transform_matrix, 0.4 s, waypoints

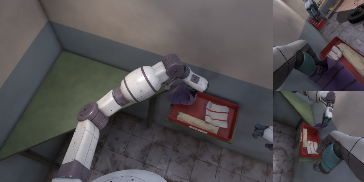R 381 -602 244, 15 -7 -99, 77 64 8, 40, tips 21 28 153, 30 88 155, 6 89 154. L 658 -355 198, 20 -27 -94, 42 89 -16, 0, tips 21 -46 154, 25 -65 155, 6 -61 154. Base. Camera 136 -39 1286, 43 0 -90, -1 -100 0
right matrix: -0.625 0.766 0.153 0.381 0.767 0.639 -0.067 -0.602 -0.149 0.075 -0.986 0.244; gripper: 0.040; thumb: 0.021 0.028 0.153; index: 0.030 0.088 0.155; middle: 0.006 0.089 0.154
left matrix: -0.884 0.424 0.198 0.658 0.367 0.891 -0.267 -0.355 -0.290 -0.163 -0.943 0.198; gripper: 0.000; thumb: 0.021 -0.046 0.154; index: 0.025 -0.065 0.155; middle: 0.006 -0.061 0.154
base: 0.000 0.000 0.000

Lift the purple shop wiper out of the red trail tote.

right matrix: -0.625 0.766 0.153 0.381 0.767 0.639 -0.067 -0.602 -0.149 0.076 -0.986 0.244; thumb: 0.022 0.028 0.153; middle: 0.006 0.088 0.154
left matrix: -0.883 0.429 0.189 0.643 0.366 0.883 -0.293 -0.387 -0.293 -0.189 -0.937 0.169; thumb: 0.025 -0.076 0.142; index: 0.029 -0.044 0.146; middle: 0.007 -0.052 0.149
